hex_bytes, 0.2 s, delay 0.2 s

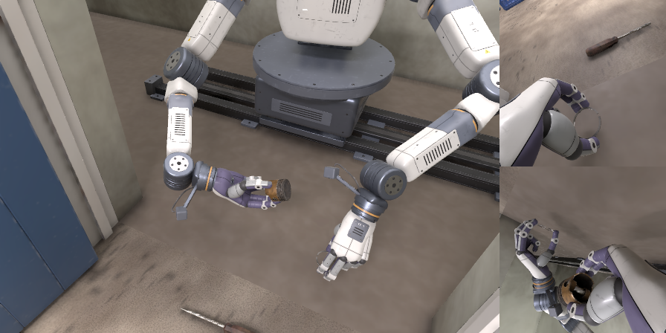R 53 578 556, 89 -38 -24, 43 88 18, 42, tips 15 18 124, 24 74 125, 6 76 126, -10 43 56, -22 41 51. L 181 690 449, -23 97 10, 37 0 93, 47, tips 16 -15 125, 24 -76 125, 6 -77 125, -10 -42 59, -21 -40 54. Base. Camera 746, 0 67 74, 100 -1 0

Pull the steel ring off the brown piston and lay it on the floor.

800800800800800800B678008008008008008008008008008008008008008008007E680085B7FE7F6805A9D800800800800800800800800800800800800800800800800800800
